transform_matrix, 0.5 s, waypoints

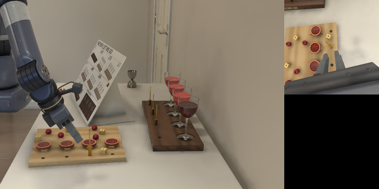R 397 -381 907, 47 15 -87, 32 -95 1, 20. Base. Camera 500 -1331 1348, 9 95 -31, 100 -8 3
matrix: 0.821 0.317 0.475 0.397 0.278 -0.948 0.154 -0.381 0.499 0.005 -0.866 0.907; gripper: 0.020
base: 0.000 0.000 0.000

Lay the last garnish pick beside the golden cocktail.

matrix: 0.821 0.317 0.475 0.397 0.277 -0.948 0.154 -0.379 0.499 0.005 -0.866 0.908
